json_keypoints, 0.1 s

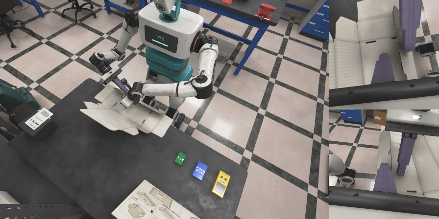R 384 -82 59, 6 82 -57, 100 -8 -1, 0. L 443 -64 19, 0 -48 -88, -100 4 -2, 0. Base. Camera 809 375 847, -48 -22 -85, -50 86 6
{"right": {"points": [376.3, -180.2, 127.2, 373.8, -80.9, 59.1, 393.7, -82.6, 59.0]}, "left": {"points": [443.3, -7.3, 124.4, 433.0, -64.0, 18.7, 453.0, -64.8, 19.0]}, "base": [0.0, 0.0, 0.000]}

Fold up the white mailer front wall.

{"right": {"points": [392.5, -180.2, 122.8, 388.5, -82.5, 52.7, 408.5, -83.7, 52.7]}, "left": {"points": [442.0, -7.6, 110.8, 429.9, -63.5, 4.8, 449.9, -64.4, 4.9]}}
